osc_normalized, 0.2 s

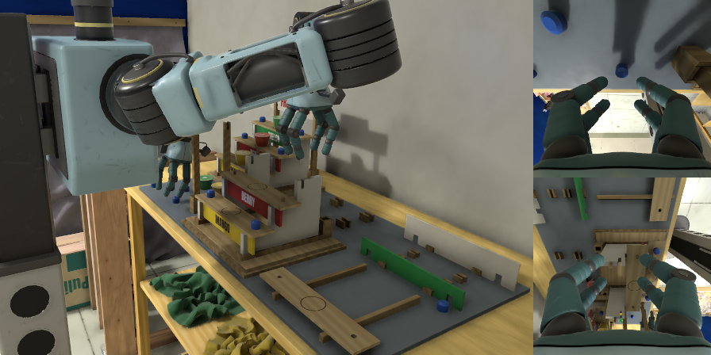R 404 -149 240, 0 0 -100, -100 1 0, 46, tips 19 -31 131, 19 31 131, -19 31 131, -19 -31 131. L 275 255 51, -26 0 -97, -1 -100 0, 36, tips 19 26 131, 19 -26 131, -19 -26 131, -19 26 131. Base. Camera -164 -862 477, 53 79 -31, 84 -55 3

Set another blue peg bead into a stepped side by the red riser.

[0.000, 0.000, 0.000, 0.000, 0.000, 0.000, 0.18, 0.000, 0.000, 0.000, 0.000, 0.000, 0.000, 0.000, 0.000, 0.000, 0.000, 0.000, 0.000, 0.000, 0.002, -0.065, 0.000, 0.000, 0.000, 0.51, 0.000, -0.032, 0.000, 0.000, 0.025, 0.000, 0.000, 0.032, 0.000, 0.000, -0.032, 0.000, 0.000, 0.000, 0.000]
